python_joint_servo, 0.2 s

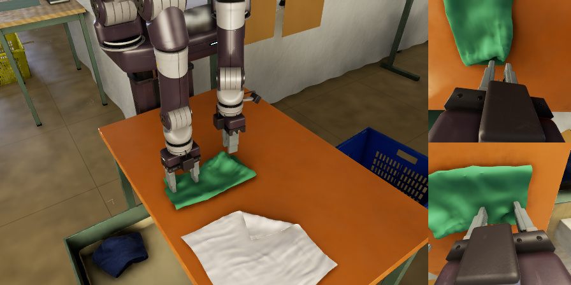R joints 0 58 21 106 3 -5 -2, 369 -188 814, 0 0 -100, -1 -100 0, 60. L joints -35 50 24 97 1 10 -65, 358 -20 861, 0 0 -100, -99 17 0, 23. Torso joints 808. Base. Camera 992 -461 1481, -67 41 -62, 54 84 -3
right.servo_j([-0.008, 1.016, 0.366, 1.847, 0.056, -0.088, -0.042])
right.gripper.move(0.060)
left.servo_j([-0.612, 0.866, 0.420, 1.686, 0.015, 0.169, -1.141])
left.gripper.move(0.023)
torso.move(0.808)
base.move(0.000, 0.000, 0.000)

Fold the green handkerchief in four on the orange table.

right.servo_j([-0.004, 1.018, 0.371, 1.841, 0.011, -0.091, -0.001])
left.servo_j([-0.618, 0.920, 0.435, 1.652, 0.021, 0.136, -1.141])
left.gripper.move(0.026)
